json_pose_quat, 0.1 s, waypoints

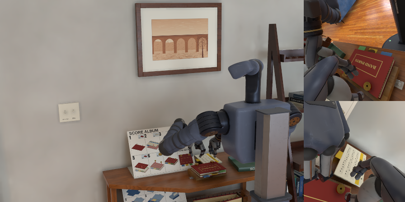R 505 -21 112, 1 3 -100, 99 -12 1, 38, tips 15 20 125, 23 73 125, 6 73 125, -10 40 66, -21 39 60. L 499 100 124, -1 -1 -100, 53 85 -2, 38, tips 15 -20 124, 24 -73 125, 6 -73 125, -10 -40 66, -21 -39 59. Base. Camera -1315 901 886, 94 -27 -20, -28 -96 -3
{"right": {"position": [0.505, -0.021, 0.112], "rotation": [0.009, -0.748, -0.663, -0.015], "gripper": 0.038, "thumb": [0.015, 0.020, 0.125], "index": [0.023, 0.073, 0.125], "middle": [0.006, 0.073, 0.125], "ring": [-0.010, 0.040, 0.066], "little": [-0.021, 0.039, 0.060]}, "left": {"position": [0.499, 0.100, 0.124], "rotation": [0.002, -0.273, -0.962, 0.007], "gripper": 0.038, "thumb": [0.015, -0.020, 0.124], "index": [0.024, -0.073, 0.125], "middle": [0.006, -0.073, 0.125], "ring": [-0.010, -0.040, 0.066], "little": [-0.021, -0.039, 0.059]}, "base": [0.000, 0.000, 0.000]}

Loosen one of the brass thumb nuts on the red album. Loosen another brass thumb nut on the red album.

{"right": {"position": [0.502, -0.014, 0.119], "rotation": [-0.002, -0.777, -0.630, -0.001]}, "left": {"position": [0.498, 0.097, 0.120], "rotation": [0.001, -0.294, -0.956, -0.001], "ring": [-0.010, -0.041, 0.066], "little": [-0.021, -0.039, 0.058]}, "base": [0.000, 0.000, 0.001]}
